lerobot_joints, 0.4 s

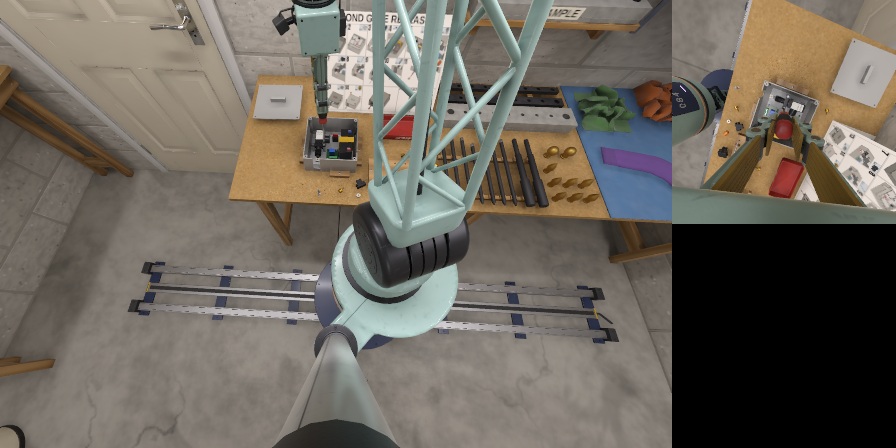R joints 26 16 138 0 25 100, 453 -206 1049, 0 0 -100, 81 -58 0, 28. Torso joints 154. Base. Head -45 69. Camera 20 170 1557, 26 -26 -93, -71 -71 0
{"j1.pos": 25.9, "j2.pos": 16.4, "j3.pos": 138.2, "j4.pos": -0.2, "j5.pos": 25.2, "j6.pos": 99.9, "grip.pos": 16, "t1.pos": 153.8, "forward.pos": 0.0, "left.pos": 0.0, "turn_left.pos": 0.0, "pan.pos": -45.1, "tilt.pos": 68.7}

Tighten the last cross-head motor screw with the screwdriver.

{"j1.pos": 25.8, "j2.pos": 16.5, "j3.pos": 138.3, "j4.pos": -0.2, "j5.pos": 24.9, "j6.pos": 137.9, "grip.pos": 0, "t1.pos": 153.7, "forward.pos": -0.1, "left.pos": 0.0, "turn_left.pos": 0.0, "pan.pos": -45.1, "tilt.pos": 68.7}
